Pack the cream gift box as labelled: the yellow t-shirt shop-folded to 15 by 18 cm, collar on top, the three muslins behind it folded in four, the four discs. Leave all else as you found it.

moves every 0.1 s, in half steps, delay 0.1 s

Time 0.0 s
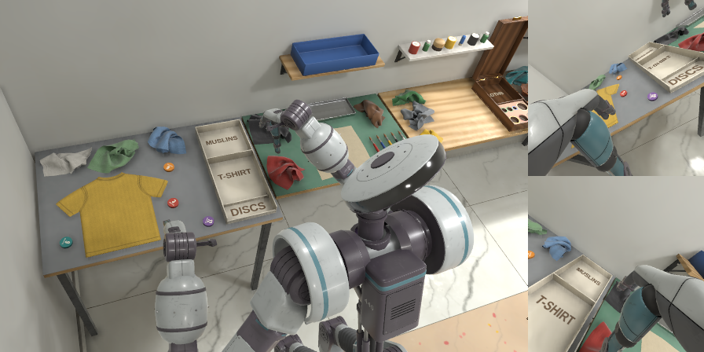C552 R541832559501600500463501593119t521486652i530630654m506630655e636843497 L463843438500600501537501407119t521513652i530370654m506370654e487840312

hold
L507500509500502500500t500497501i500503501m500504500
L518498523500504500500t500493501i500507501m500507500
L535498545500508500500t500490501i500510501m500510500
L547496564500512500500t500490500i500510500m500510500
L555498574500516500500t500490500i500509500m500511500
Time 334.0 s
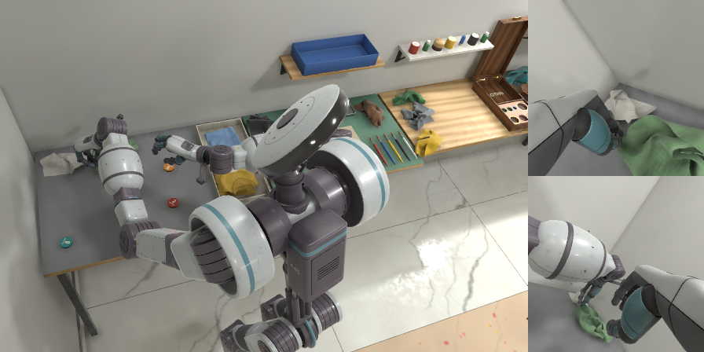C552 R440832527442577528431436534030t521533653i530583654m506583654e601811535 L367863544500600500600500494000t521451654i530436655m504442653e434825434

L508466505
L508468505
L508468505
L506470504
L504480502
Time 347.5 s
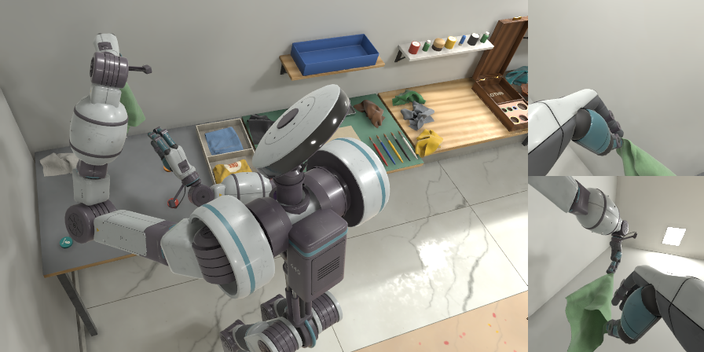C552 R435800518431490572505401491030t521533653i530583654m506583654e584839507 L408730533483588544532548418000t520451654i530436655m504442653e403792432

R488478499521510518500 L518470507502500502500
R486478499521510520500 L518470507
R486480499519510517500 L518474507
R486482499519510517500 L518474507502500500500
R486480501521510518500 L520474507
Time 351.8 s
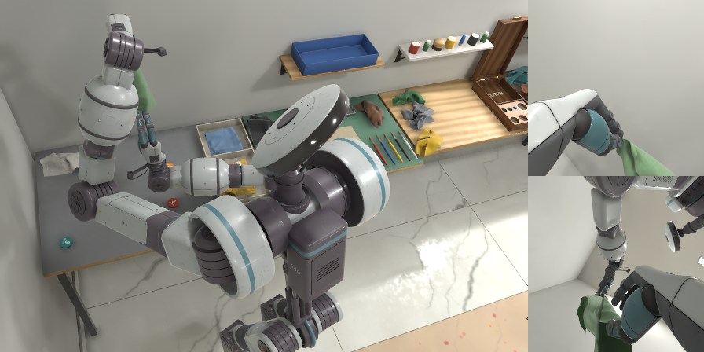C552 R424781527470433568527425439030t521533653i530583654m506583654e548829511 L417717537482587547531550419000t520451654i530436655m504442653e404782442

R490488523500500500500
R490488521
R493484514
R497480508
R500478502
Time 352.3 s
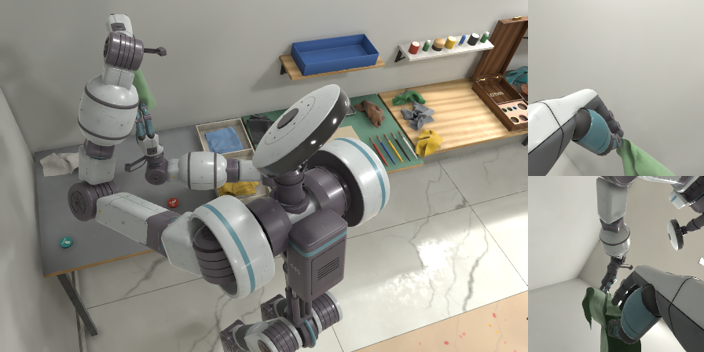C552 R422777531470433568527425439030t521533653i530583654m506583654e546827513 L417718537482587547531550419000t520451654i530436655m504442653e404782442

R500474502
R500478500
R500482502
R500490500
hold
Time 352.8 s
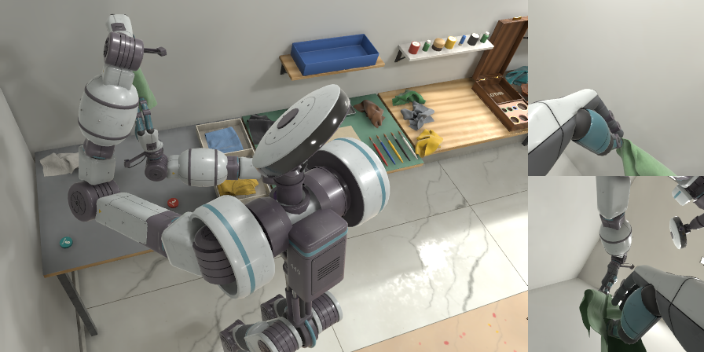C552 R422773531470433568527425439030t521533653i530583654m506583654e546826514 L417717537482587547531550419000t520451654i530436655m504442653e404783442

hold
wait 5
R498502502t500502500m500498500
R498502504t500505500i500497500m500495500
R498502504
R498502504t500504500m500495500
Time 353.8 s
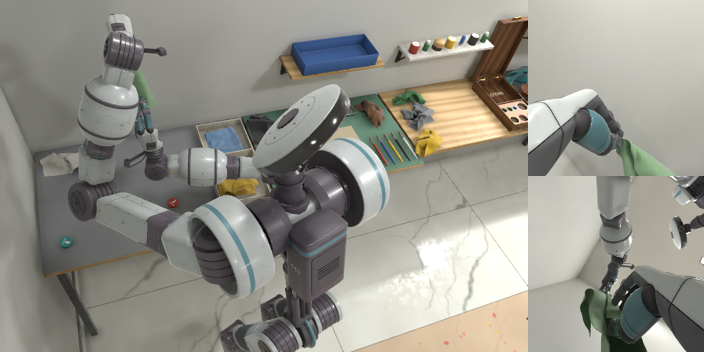C552 R422773532470433568527425439025t522536653i530582654m506580654e546825514 L417717537482587547531550419000t520451654i530436655m504442653e404782442

R498502504t500503500i500497500m500495500
R498502504t500503500m500495500
R498502504t500503500i500497500m500495500
R498502504t500503500i500497500m500495500
R498502504t500503500i500497500m500495500
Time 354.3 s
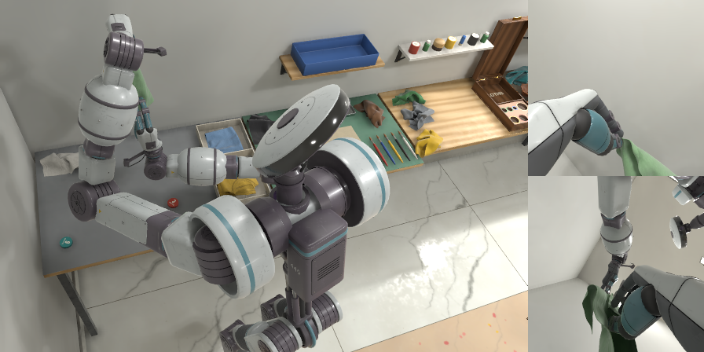C552 R421774533470433568527426439013t522541653i530577654m506572655e545825514 L417717537482587547531550419000t520451654i530436655m504442653e404782442

R498502504t500503500i500497500m500495500
R498504504t499503500i500497500m500495500
R498504504t499504500i500497500m500495500
R498504504i500497501m500495500
R498502504t500504500i500496500m500495499
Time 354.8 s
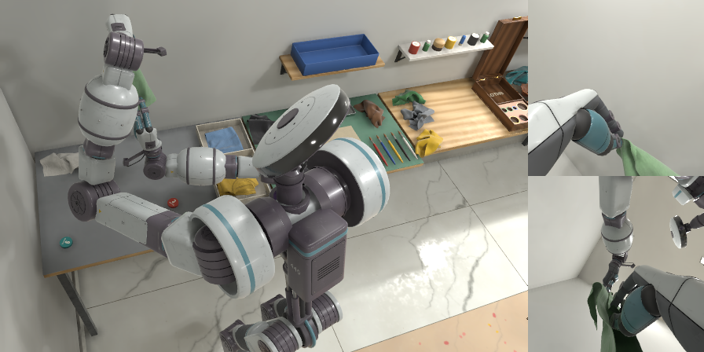C552 R421775534470433568527426439002t521546653i530573655m506564655e544825514 L417717537482587547531550419000t520451654i530436655m504442653e404782442

Rt500504500i500495500m500497500
Rt500504500i500494500m500498500
Rt500504500i500495500
Rt500505500i500494500
Rt500507499i500493499
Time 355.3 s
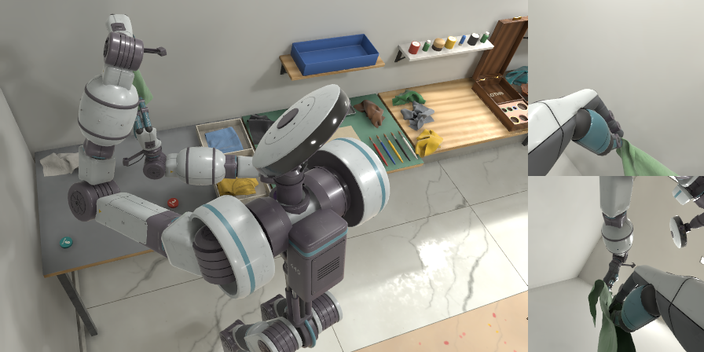C552 R420775534470433568527425439000t521549654i530567655m506562655e544825514 L417717537482587547531550419000t520451654i530436655m504442653e404782442

Rt501509497i500494497m500497498
Rt502521492i499486494m501493496
Rt504532486i499478490m501489494
Rt504534485i499475489m501489494
Ri501475489
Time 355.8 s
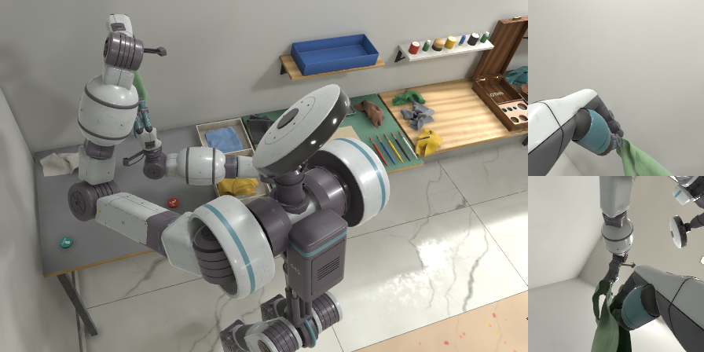C552 R421775534470433568527425439000t520551654i525567655m505560654e544825514 L417717537482587547531550419000t520451654i530436655m504442653e404782442

hold
hold
hold
hold
hold
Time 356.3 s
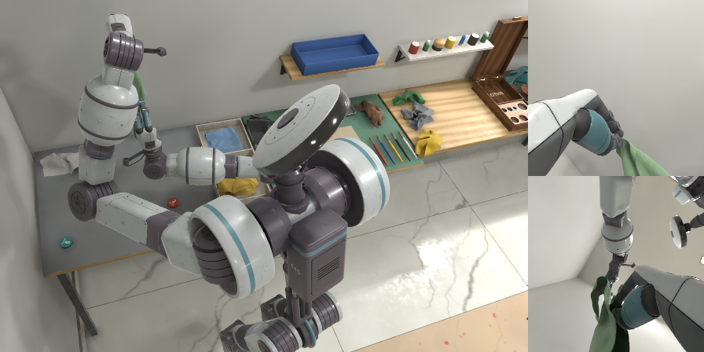C552 R421775534470433568527425439000t523552654i531567656m505558653e544825514 L417717537482587547531550419000t520451654i530436655m504442653e404782442

hold
hold
hold
hold
hold
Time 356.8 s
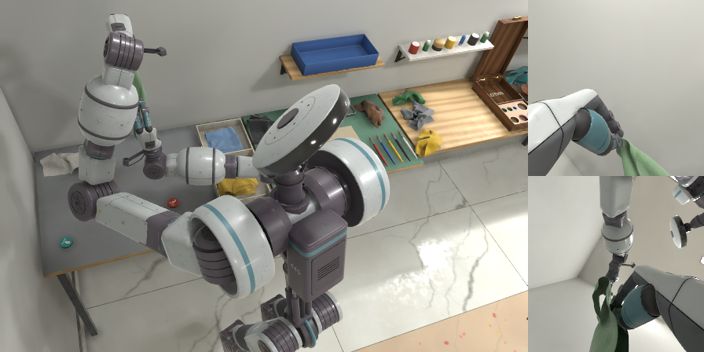C552 R421775534470433568527425439000t523552654i531567656m505558653e544825514 L417717537482587547531550419000t520451654i530436655m504442653e404782442

hold
hold
hold
hold
hold
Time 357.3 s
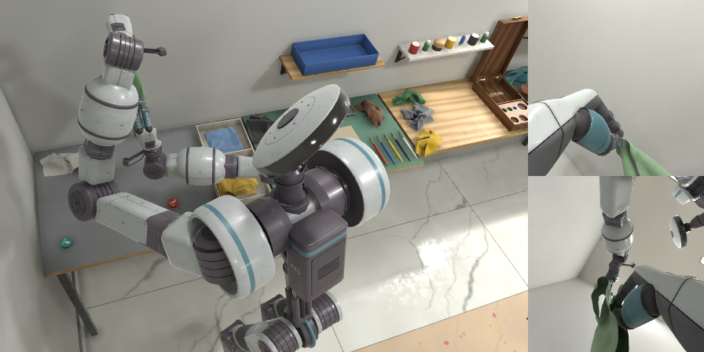C552 R421775534470433568527425439000t523552654i531567656m505558653e544825514 L417717537482587547531550419000t520451654i530436655m504442653e404782442

hold
hold
hold
R500502500496498498500 L496504498
R502502500490494493500 L490510495
R506504498483492489500 L484516493
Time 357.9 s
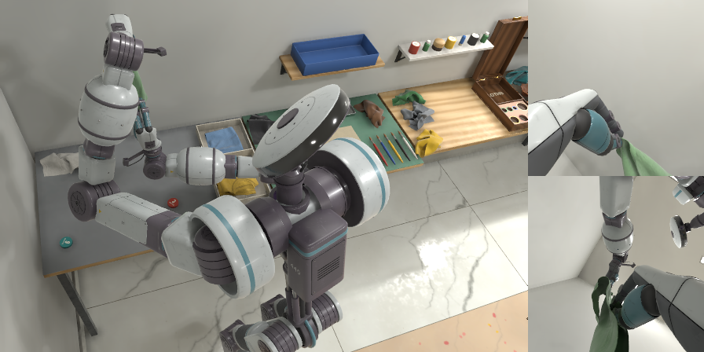C552 R420775534468436570526423442000t523552654i531567656m505558653e546826514 L416718537482587546531550419000t520451654i530436655m504442653e404783441

R508506499479490486500 L483520491498500500500
R510508499477488484500 L483524489
R510508499477488484500 L481528489
R510508499475488484500 L479530488
R508508499475488486500 L479530488498500500500
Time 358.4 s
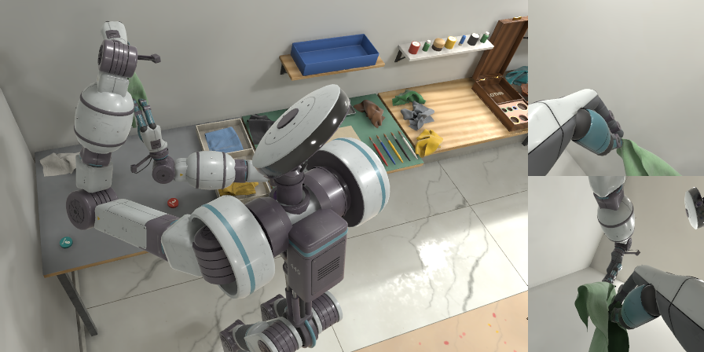C552 R422778535455454576521411458000t523552653i531567656m505558653e556831513 L412724534482587546531549419000t520451654i530436655m504442653e403788435

R508506499477488486500 L479530488
R508506499477488484500 L479530488
R508508499477488484500 L479532488498500500500
R506508498475488484500 L479532486
R506506498475488486500 L479532486498500498500
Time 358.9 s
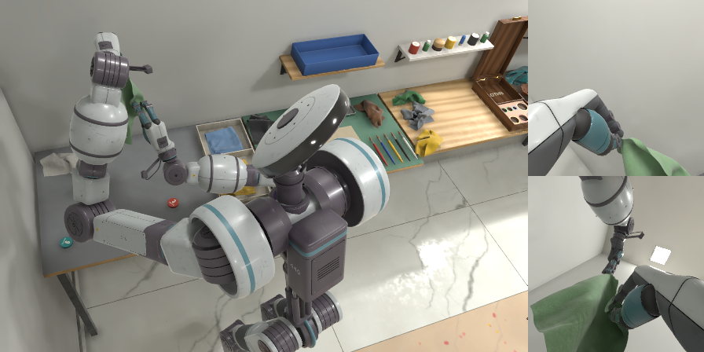C552 R423780534442477578511403480000t523552653i531567656m505558653e566835511 L407732531482588545531548418000t520451654i530436655m504442653e402794429

R506508498475488484500 L477536486
R506506498477488484500 L477536486
R504508498477488484500e524506498 L479536486498500500500
R504508496477490486500e520504499 L479538486496500500500
R504508498475490484500 L475540486496502500500
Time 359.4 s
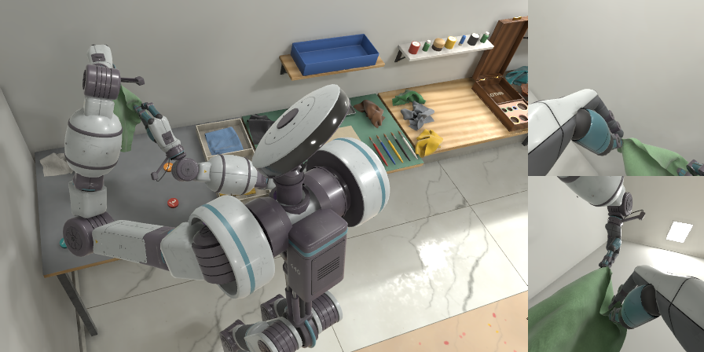C552 R424784534433504574497400503000t523553653i531568656m505558653e572837509 L401741527483589543532546417000t520451654i530436655m504442653e402800421

R504508496475490484500 L473542486496502498500
R502506496475488484500 L473542484496502498500
R504506494477488484500 L475544484496502498500
R504508496477490484500 L475546484496502500500
R504508496477490484500 L473548482496502500500
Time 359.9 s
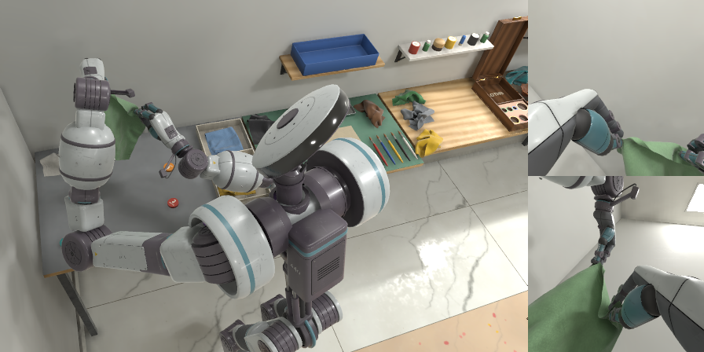C552 R424786532429526565484404521000t523553653i531568656m505558653e575837510 L395751524485590541531543416000t520451653i530436655m504442653e403806411

R502508496475490484500e506480531 L473548482496502500500
R502508496475490484500 L473548482496502498500
R502510494475488482500 L475548482496502498500
R504508496475488482500 L477546482496502498500
R504508496475488484500 L479548484494502500500
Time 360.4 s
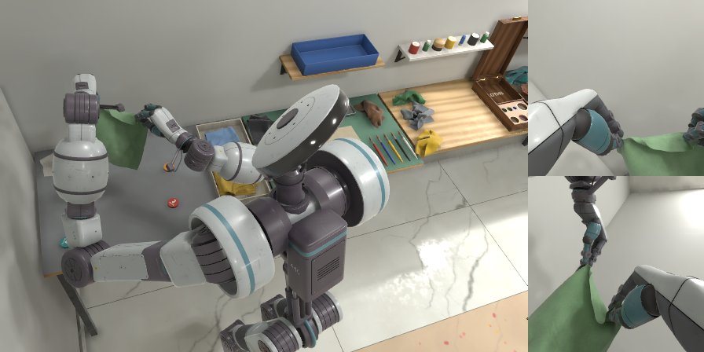C552 R425790531429549550468413538000t523553653i531568656m505558653e577831517 L388763519487592538530540414000t520451653i530436655m504442653e404811401

R502510496475490484500 L479548484494502500500
R500510496475490484500e501466536 L481546485496502498500
R500508498475490484500 L483544485496502498500
R502510498473488486500 L483544485496502498500
R502512498473488488500 L485546485494502500500
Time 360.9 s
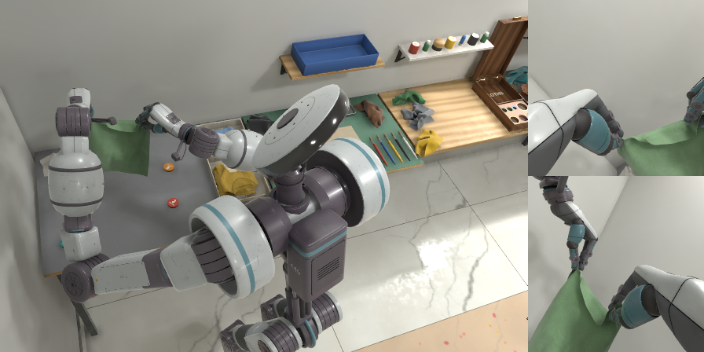C552 R426793529433567532453428552000t523553653i531568656m505558653e577824525 L384775515489593534529536412000t520451653i530436655m504442653e405815393

R502512498473488488500 L485544483494502500500
R500510498475488488500 L487542483494502500500
R500512498473488486500 L485542483496502498500
R498512498473488488500 L487544485496502498500
R498512498473488488500e500470526 L487542485494502498500
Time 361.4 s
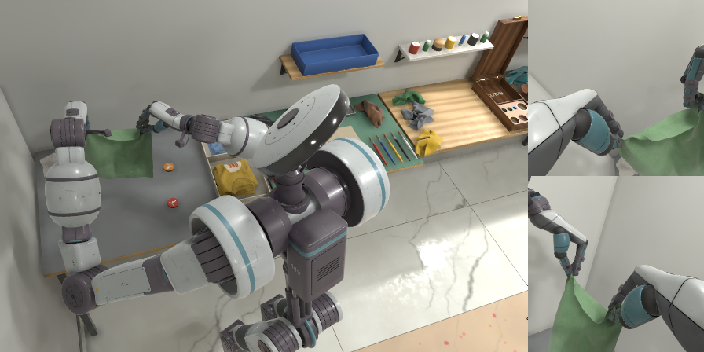C552 R426797527438578508441447561000t523554653i531568656m505558653e577818531 L380786511490595531528532410000t520451653i530436655m504442653e407818386

R498514498475488488500 L489544483
R498512500475490488500 L489540483494502500500
R498514498473488488500 L491544483494502498500
R498512498473488488500 L493540485494502498500
R500510500479490488500 L495534488
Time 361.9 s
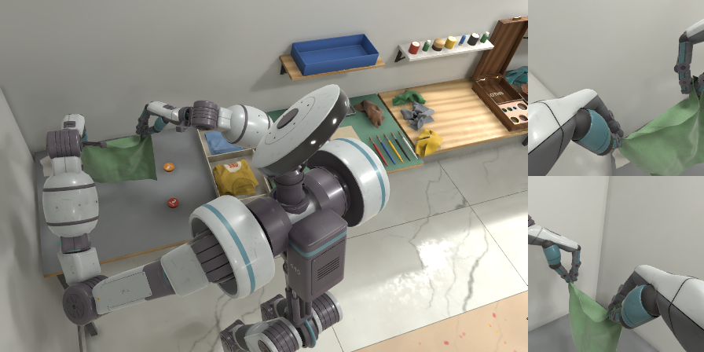C552 R426801526448583481429470564000t523554653i531568656m505558653e577812536 L377798507493596526527527408000t520451653i530436655m504442653e408820379

R500508500485494491500 L497526490496500500500
R500504498492496495500 L496512494
hold
L500500500
R500500502
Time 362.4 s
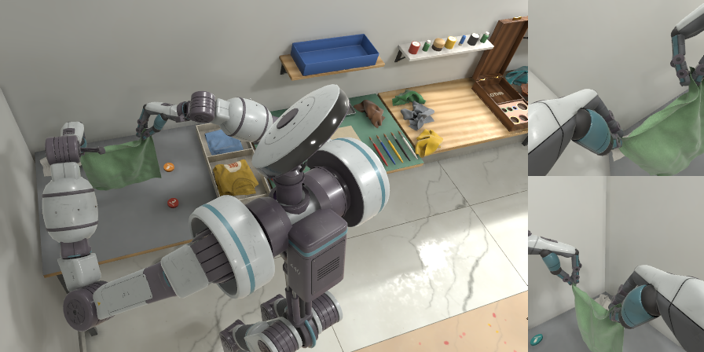C552 R426802525452584474426478564000t523554653i531568656m505558653e577810537 L377801505493597524527525407000t520451653i530436655m504442653e409821377

hold
hold
hold
hold
hold
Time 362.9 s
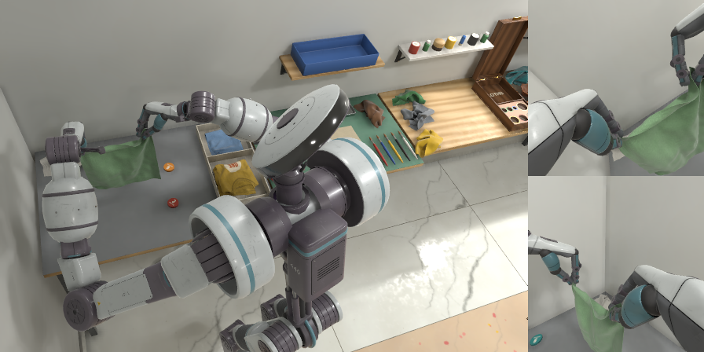C552 R426802525452584474426478564000t523554653i531568656m505558653e577810537 L377801505493597524527525407000t520451653i530436655m504442653e409821377

hold
hold
hold
R500500498 L500500498
R503502492498502500500 L503502492500498500500e508508497
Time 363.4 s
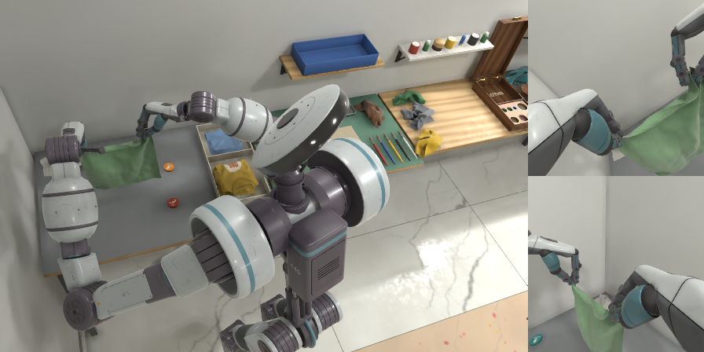C552 R426802525452584474426478564000t523554653i531568656m505558653e577810537 L377801505493597524527525407000t520451653i530436655m504442653e409821377

R505504482 L505504482500494500500
R510508473498502502500 L508508473498488500500
R513508463498502502500 L511508465496486500500
R515510459498504502500 L511510459496484498500
R515510459498504502500e509520485 L511508459496484498500
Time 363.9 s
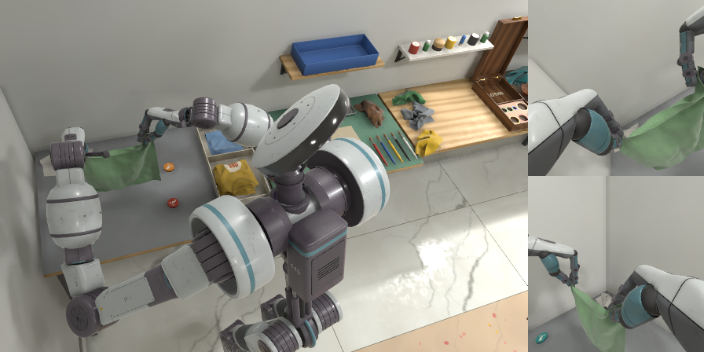C552 R429804518450583473428478566000t523554653i531568656m505558653e578814533 L379803498491597522536524410000t520451653i530436655m504442653e412823372

R515512459496504502500e511520485 L511512459496484498500
R515510459496502502500e509520485 L511510461496484500500
R515512461496502502500e507524480 L511512461496484498500
R513510461498504502500e505524480 L511510461496484498500
R513512459498504502500e505522480 L511510459496484498500
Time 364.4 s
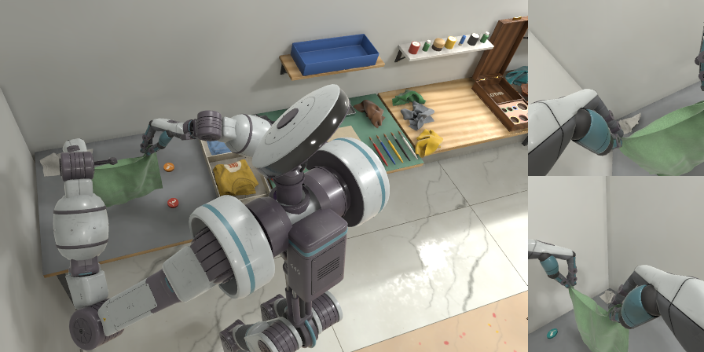C552 R432807508448581473431479569000t523554653i531568656m505558653e580820529 L381806488490598519549521415000t520450653i530436655m504442653e415826365

R513512459498504502500 L511510459496484500500
R515512461496504502500 L511510459496484500500
R515512461 L511510461494484498500
R512508467498502502500 L508506469496486498500
R508506477 L506506476496490500500
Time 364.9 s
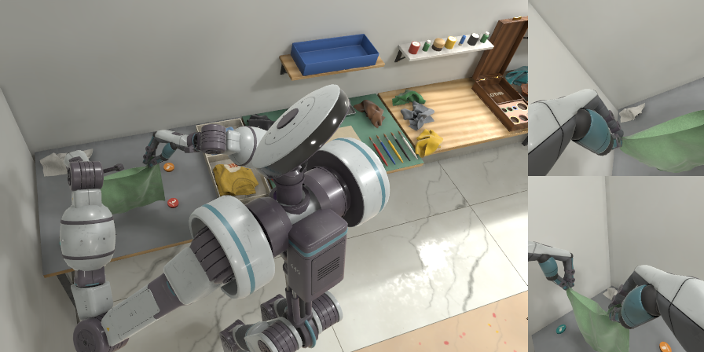C552 R436809498446579473433479571000t523554653i531568656m505558653e582826523 L384808478489598515560518422000t520450653i530436655m504442653e419828358

R503504488 L503504488498494500500
hold
hold
hold
hold
